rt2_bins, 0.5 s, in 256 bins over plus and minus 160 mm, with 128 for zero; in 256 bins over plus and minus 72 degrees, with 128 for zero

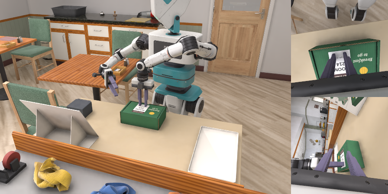R 418 -218 153, 52 82 -24, -13 -20 -97, 50. L 379 -38 90, 1 0 -100, -22 98 0, 26. Base. Camera 1542 728 845, -75 -48 -45, -54 84 -1

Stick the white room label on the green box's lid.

0 128 128 128 127 129 128 116 127 134 157 128 128 128 193 128 128 128
